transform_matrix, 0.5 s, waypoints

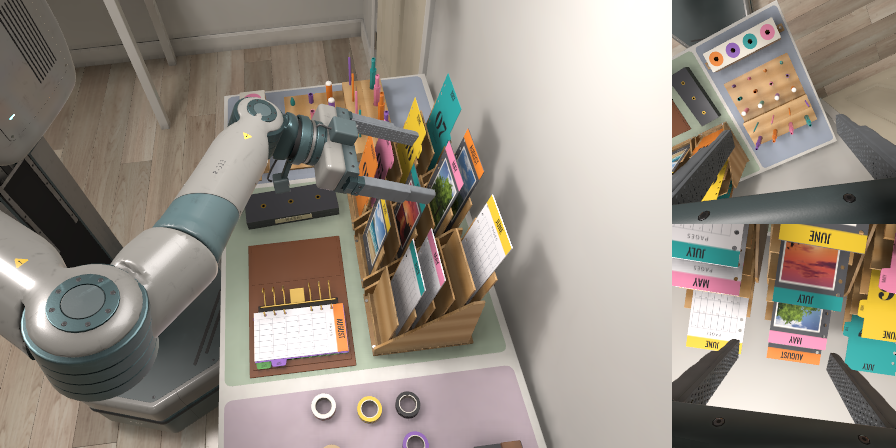R 743 1 303, 86 26 -43, -29 96 0, 110. L 503 421 420, 0 0 -100, 0 100 0, 128. Camera 745 -536 909, -14 55 -82, 98 18 -5
right matrix: -0.414 -0.293 0.862 0.743 -0.131 0.956 0.262 0.001 -0.901 -0.004 -0.434 0.303; gripper: 0.110
left matrix: -1.000 0.000 -0.001 0.503 0.000 1.000 -0.001 0.421 0.001 -0.001 -1.000 0.420; gripper: 0.128

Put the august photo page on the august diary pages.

right matrix: -0.198 -0.291 0.936 0.821 -0.060 0.957 0.285 0.048 -0.978 0.000 -0.207 0.293
left matrix: -1.000 0.000 -0.001 0.503 0.000 1.000 0.000 0.420 0.001 0.000 -1.000 0.420
